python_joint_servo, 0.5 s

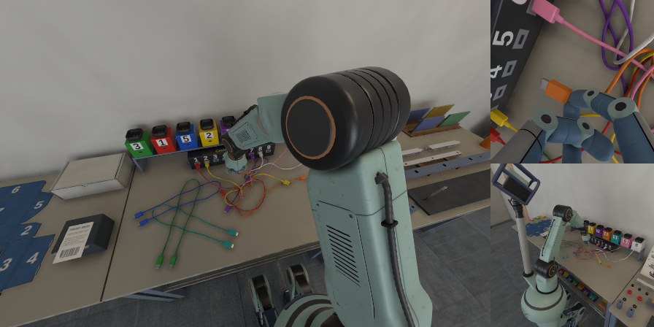R joints -15 22 103 -17 26 -153, 532 126 72, 32 0 -95, -95 -2 -32, 12, tips 0 28 102, 7 2 145, -6 3 145. Torso joints 146. Base. Camera 59 192 644, 64 -16 -75, -24 -97 0
arm.servo_j([-0.263, 0.392, 1.794, -0.293, 0.462, -2.672])
arm.gripper.move(0.012)
arm.move_thumb(0.000, 0.028, 0.102)
arm.move_index(0.007, 0.002, 0.145)
arm.move_middle(-0.006, 0.003, 0.145)
torso.move(0.146)
base.move(0.000, 0.000, 0.000)

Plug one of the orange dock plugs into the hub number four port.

arm.servo_j([-0.297, 0.530, 1.607, -0.296, 0.511, -2.650])
arm.gripper.move(0.000)
arm.move_index(-0.003, 0.002, 0.140)
arm.move_middle(0.004, 0.001, 0.139)
